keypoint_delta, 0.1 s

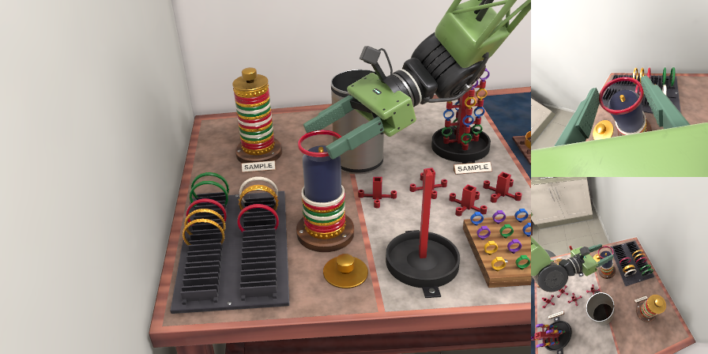R 40 473 777, -89 28 -37, -39 0 92, 68. Base. Camera 1515, -6 57 82, 100 10 0

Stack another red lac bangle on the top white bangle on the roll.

R500527500498500504502500496 B500500500
